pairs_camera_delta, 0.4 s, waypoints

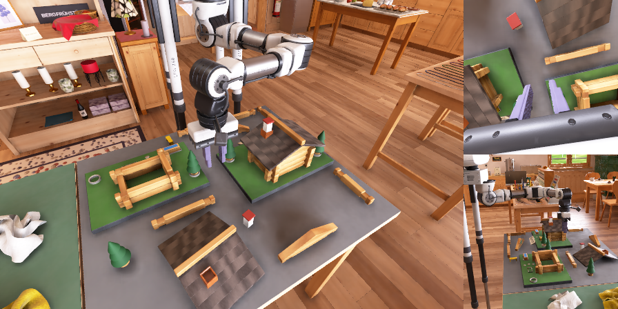R -44 13 601, 0 74 67, -88 32 -35, 30. Base. Camera 1372, 0 -74 -67

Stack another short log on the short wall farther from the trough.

position x=+146 y=+21 z=-18 rotation rx=-0.2 ry=+0.9 rz=+0.4 | base forward=+0 left=+0 turn_left=+0.0
